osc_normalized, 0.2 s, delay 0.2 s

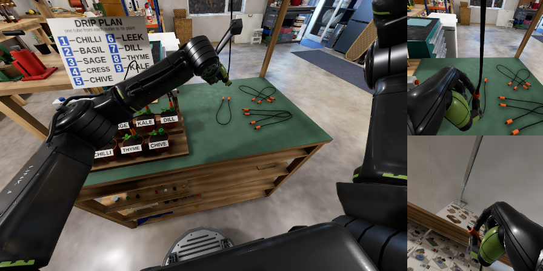R 513 -144 729, 97 26 0, 0 1 100, 2, tips 18 33 108, 19 55 109, 6 45 62, -10 43 56, -22 42 51. L 566 -208 249, 11 -65 -75, -99 -15 -2, 2, tips 17 -34 106, 18 -58 108, 7 -44 64, -10 -42 57, -22 -42 51. Base. Camera 100 -19 495, 65 -14 -74, -21 -98 0

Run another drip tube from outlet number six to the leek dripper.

[0.000, 0.000, 0.000, 0.000, 0.000, 0.000, 0.99, 0.000, 0.000, 0.000, 0.000, 0.000, 0.000, 0.000, 0.000, 0.000, 0.000, 0.000, 0.000, 0.000, 0.000, 0.000, 0.000, 0.000, 0.000, 0.000, 0.000, 0.000, 0.81, 0.000, -0.009, 0.000, -0.002, -0.011, -0.006, 0.000, 0.006, 0.024, 0.001, 0.000, 0.019, 0.001, 0.008, 0.023, 0.000, 0.000, 0.000]
